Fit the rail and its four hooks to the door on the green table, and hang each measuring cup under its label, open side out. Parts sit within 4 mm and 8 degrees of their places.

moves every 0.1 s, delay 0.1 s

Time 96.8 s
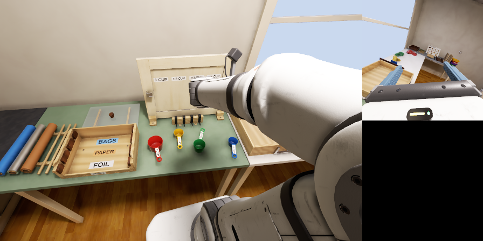C546 R563565349596508528528458414110e524515253

hold
R500497500
R500491500e500491500
R500483500e500482500
R500476500e500478499
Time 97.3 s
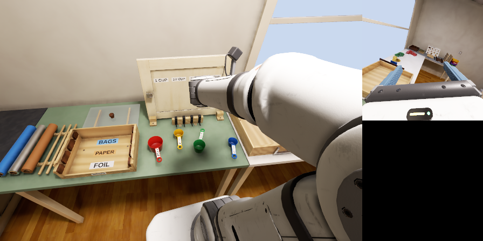C546 R563564349596508528528458414110e525515253

R500474500e501479497
R500475500e500479498
R500479500e500479500
R500481500e500479501
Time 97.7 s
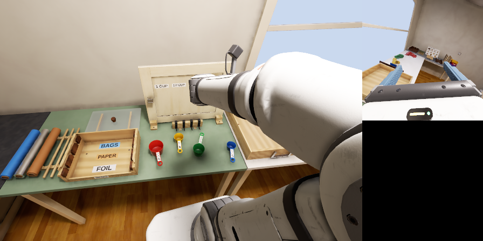C546 R563563349596508528528458414110e525516252

R500485500e499478504
Re499486504
hold
hold
